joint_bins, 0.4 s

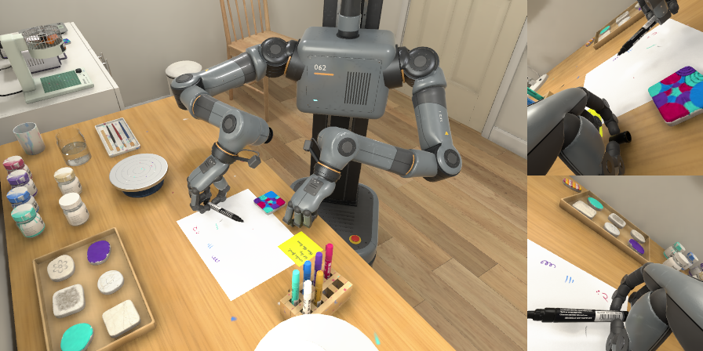R joints 54 65 -51 114 46 -103 102, 602 -270 40, 2 2 -100, 63 -78 0, 0, tips 15 33 107, 25 55 108, 6 44 65, -12 43 110. L joints 45 25 -45 110 30 -82 39, 570 -45 0, 4 -4 -100, -88 48 -5, 0, tips 16 -35 106, 25 -56 109, 6 -44 66, -13 -41 58. Torso joints 418. Camera 1234 50 708, -74 -21 -64, -24 97 -3

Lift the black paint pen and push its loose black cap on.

128 128 128 129 128 128 128 0 128 128 128 128 128 128 128 128 128 128 128 128 138 122 130 120 132 124 128 0 128 128 128 128 128 128 128 127 127 128 128 128 128
